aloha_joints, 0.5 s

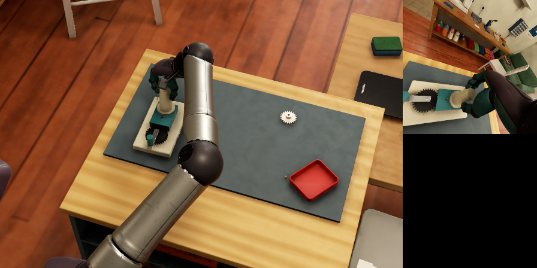R joints 28 60 61 60 -20 60 -56, 683 95 127, 0 -1 -100, 38 93 -1, 33, tips 16 22 125, 24 70 125, 6 70 125, -10 41 56, -22 42 51. Torso joints 661. Base. Camera -435 -430 1555, 57 21 -80, 35 -94 0
[0.488, 1.041, 1.066, 1.041, -0.347, 1.051, -0.974, 0.35, 0.016, 0.022, 0.125, 0.024, 0.070, 0.125, 0.006, 0.070, 0.125, -0.010, 0.041, 0.056, -0.022, 0.042, 0.051, 0.661, 0.000, 0.000, 0.000]

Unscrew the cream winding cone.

[0.061, 0.617, 0.308, 1.423, -0.477, 0.515, 0.436, 0.37, 0.015, 0.021, 0.125, 0.024, 0.072, 0.125, 0.006, 0.071, 0.125, -0.010, 0.041, 0.064, -0.022, 0.039, 0.059, 0.661, 0.000, 0.000, 0.000]
